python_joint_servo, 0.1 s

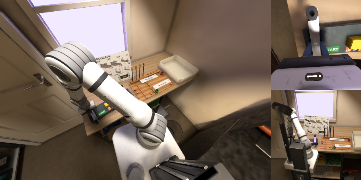R joints -45 39 116 1 25 31, 391 335 67, 0 1 -100, 24 -97 -1, 29. Torso joints 554. Base. Head -23 54. Camera -8 122 776, 54 -23 -81, -39 -92 0
arm.servo_j([-0.789, 0.683, 2.028, 0.014, 0.428, 0.538])
arm.gripper.move(0.029)
torso.move(0.554)
base.move(0.000, 0.000, 0.000)
head.move(-0.400, 0.939)

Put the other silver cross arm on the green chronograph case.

arm.servo_j([-0.789, 0.690, 2.027, 0.013, 0.423, 0.538])
arm.gripper.move(0.000)
